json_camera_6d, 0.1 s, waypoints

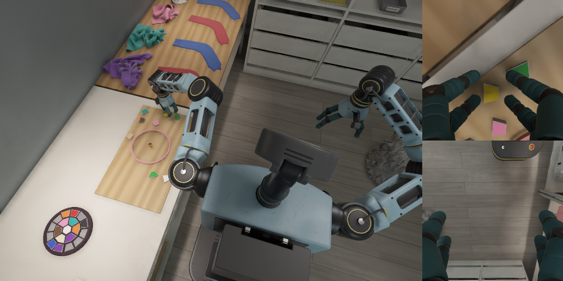R 451 -52 852, -2 51 86, -96 -25 12, 112, tips 19 -66 131, 19 66 131, -19 66 131, -19 -66 131. L -208 -154 1204, 6 45 89, 59 71 -39, 31, tips 19 24 131, 19 -23 131, -19 -24 131, -19 24 131. Base. Camera 1791, 2 -50 -86
{"right": {"position": [0.451, -0.052, 0.852], "rotation": [-0.278, 0.826, -0.491, -0.960, -0.250, 0.123], "gripper": 0.112, "thumb": [0.019, -0.066, 0.131], "index": [0.019, 0.066, 0.131], "middle": [-0.019, 0.066, 0.131], "ring": [-0.019, -0.066, 0.131]}, "left": {"position": [-0.208, -0.154, 1.204], "rotation": [0.809, -0.546, 0.219, 0.585, 0.709, -0.394], "gripper": 0.031, "thumb": [0.019, 0.024, 0.131], "index": [0.019, -0.023, 0.131], "middle": [-0.019, -0.024, 0.131], "ring": [-0.019, 0.024, 0.131]}, "base": [0.000, 0.000, 0.000]}

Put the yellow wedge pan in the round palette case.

{"right": {"position": [0.451, -0.052, 0.852], "rotation": [-0.278, 0.826, -0.490, -0.960, -0.250, 0.123], "gripper": 0.112, "thumb": [0.019, -0.066, 0.131], "index": [0.019, 0.066, 0.131], "middle": [-0.019, 0.066, 0.131], "ring": [-0.019, -0.066, 0.131]}, "left": {"position": [-0.210, -0.150, 1.215], "rotation": [0.813, -0.542, 0.212, 0.578, 0.710, -0.402], "gripper": 0.021, "thumb": [0.019, 0.019, 0.131], "index": [0.019, -0.018, 0.131], "middle": [-0.019, -0.019, 0.131], "ring": [-0.019, 0.019, 0.131]}, "base": [0.001, 0.000, 0.001]}
